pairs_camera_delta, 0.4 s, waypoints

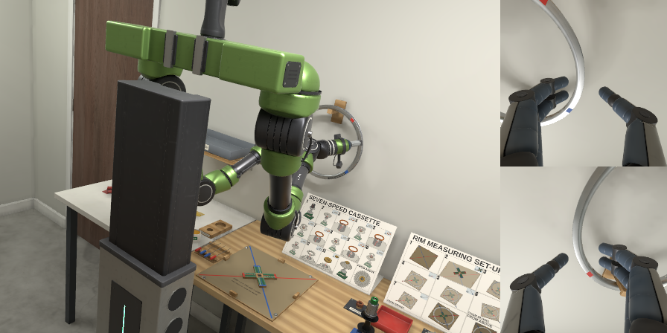R 401 -96 1604, 58 -16 80, -81 4 59, 45, tips 0 -32 145, 12 30 147, -12 30 147. L 158 -142 1768, 58 -16 80, -78 -37 50, 45, tips 0 32 145, 12 -30 146, -12 -30 146. Base. Camera 914, 16 -94 -31

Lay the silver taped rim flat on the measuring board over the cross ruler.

R: position x=+51 y=-12 z=+48 rotation rx=+0.5 ry=+0.0 rz=+0.1 grip=-1 thumb thumb_x=+0 thumb_y=+0 thumb_z=+0 index index_x=+0 index_y=+1 index_z=+0 middle middle_x=+0 middle_y=+1 middle_z=+0 | L: position x=+50 y=-20 z=+50 rotation rx=+0.9 ry=+0.6 rz=-0.4 thumb thumb_x=+0 thumb_y=+0 thumb_z=+0 index index_x=+0 index_y=+0 index_z=+0 middle middle_x=+0 middle_y=+0 middle_z=+0 | base forward=+0 left=+0 turn_left=+0.0
